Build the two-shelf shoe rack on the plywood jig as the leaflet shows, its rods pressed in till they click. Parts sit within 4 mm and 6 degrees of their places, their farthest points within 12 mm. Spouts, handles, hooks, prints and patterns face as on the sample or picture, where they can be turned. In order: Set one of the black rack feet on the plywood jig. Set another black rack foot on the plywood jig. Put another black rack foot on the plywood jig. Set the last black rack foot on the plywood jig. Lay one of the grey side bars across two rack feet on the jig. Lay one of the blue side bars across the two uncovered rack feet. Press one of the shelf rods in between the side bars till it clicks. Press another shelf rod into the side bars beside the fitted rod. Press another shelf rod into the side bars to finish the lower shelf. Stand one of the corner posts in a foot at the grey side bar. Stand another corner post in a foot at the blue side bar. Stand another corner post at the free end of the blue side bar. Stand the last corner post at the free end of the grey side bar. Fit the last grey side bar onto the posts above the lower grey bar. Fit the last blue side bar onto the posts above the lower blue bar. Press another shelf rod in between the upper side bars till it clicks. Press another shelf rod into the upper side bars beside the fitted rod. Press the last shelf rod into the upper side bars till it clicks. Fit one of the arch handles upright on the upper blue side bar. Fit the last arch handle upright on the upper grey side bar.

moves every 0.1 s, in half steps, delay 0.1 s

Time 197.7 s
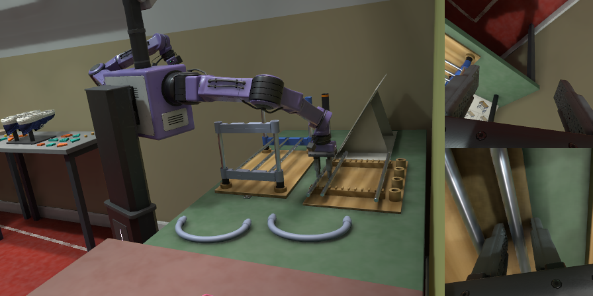C515 R580632592501600500410501545025e530539537 L447543734538592506486500599094e347521729

hold
hold
R500500500
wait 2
R500472500
R500442500
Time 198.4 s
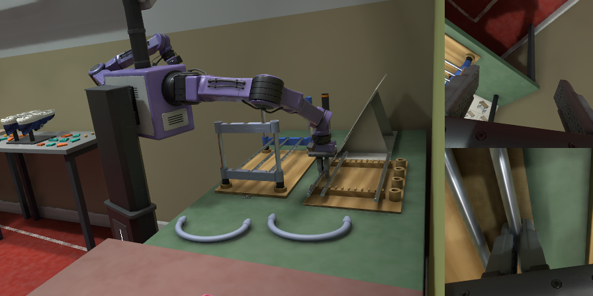C515 R581631592501600499410501545012e530539537 L447543734538592506486500599094e347521729

R498408501
R495386503
R490372506
R487366509499500502500
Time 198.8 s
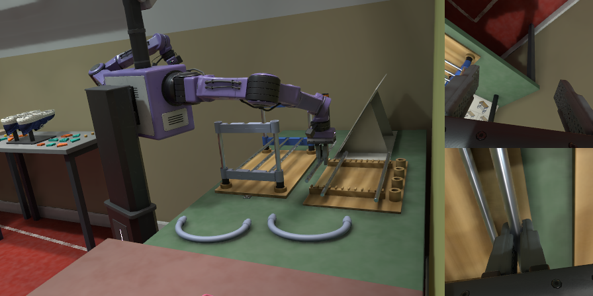C515 R580617592501600500411501545012e527537533 L447543734538592506486500599094e347521729

R479366515
R474368520
R466372526499500502500
R458374532
